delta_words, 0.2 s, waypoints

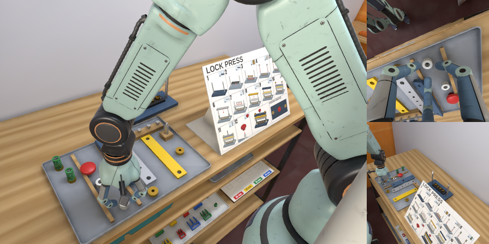R -106 563 366, 0 100 0, -97 0 23, 36, tips 0 -26 147, 22 13 146, -22 13 146. Base. Camera 612, 6 64 77, 100 -9 0

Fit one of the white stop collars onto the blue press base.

R down 21 tipaway 0 open 1t500500500i499500500m501500500
